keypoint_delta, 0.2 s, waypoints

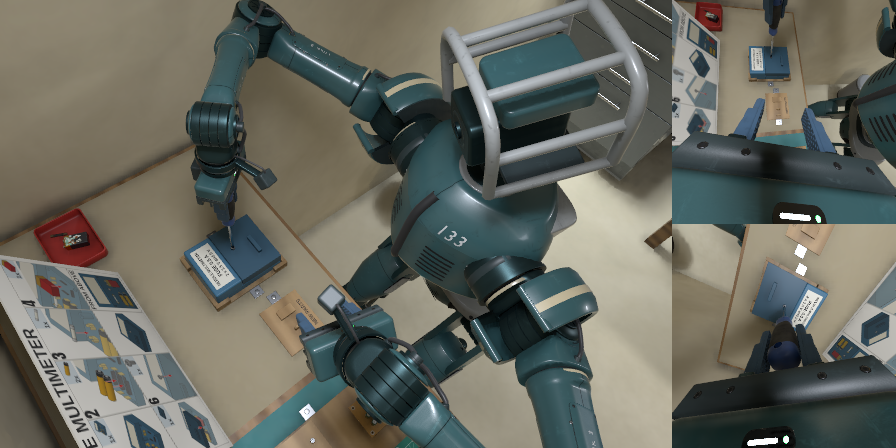R -121 761 493, 1 100 -1, -22 -1 -98, 33. L 48 674 261, -30 71 64, 91 0 42, 52. Base. Camera 970, 8 85 52, 100 -10 0

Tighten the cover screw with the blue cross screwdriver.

R499504498503500463499500537 L499500500501500500501500501 B499500500
